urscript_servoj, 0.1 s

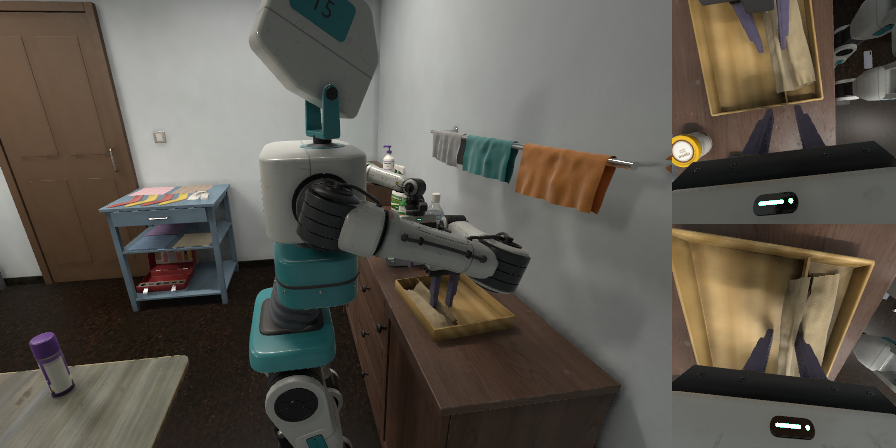R joints 72 9 -93 87 -107 78 -14, 420 39 23, 0 9 -100, -100 -5 -1, 40. L joints 73 60 -87 114 -92 70 -35, 404 193 81, 0 -29 -96, -100 -5 2, 39. Torso joints 396. Base. Camera -10 -725 588, 14 93 -35, 99 -15 -2
servoj([1.2504, 0.1608, -1.6215, 1.5101, -1.8676, 1.3667, -0.2473]) # right
rq_move(175) # right
servoj([1.2721, 1.0394, -1.5135, 1.9825, -1.6074, 1.2163, -0.6056]) # left
rq_move(176) # left
set_torso([0.396])
set_base([0.000, 0.000, 0.0000])

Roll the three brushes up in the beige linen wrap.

servoj([1.2493, 0.1635, -1.6231, 1.5230, -1.8713, 1.3673, -0.2366]) # right
